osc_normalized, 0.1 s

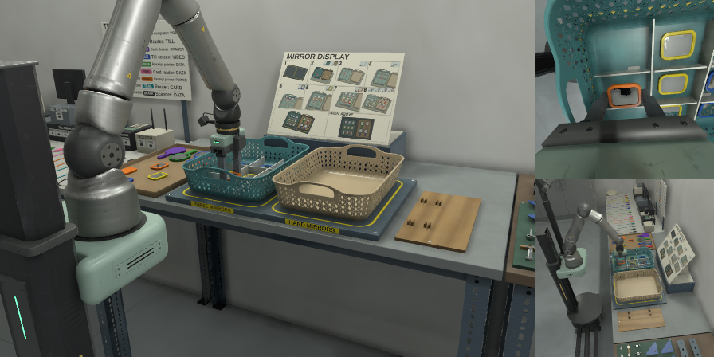R 458 -39 55, 0 1 -100, 100 0 0, 59. Base. Camera -582 -751 479, 82 47 -33, 48 -88 -4

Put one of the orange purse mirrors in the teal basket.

[0.004, -0.004, -0.002, 0.000, 0.000, 0.000, 0.01, 0.000, 0.000, 0.000]
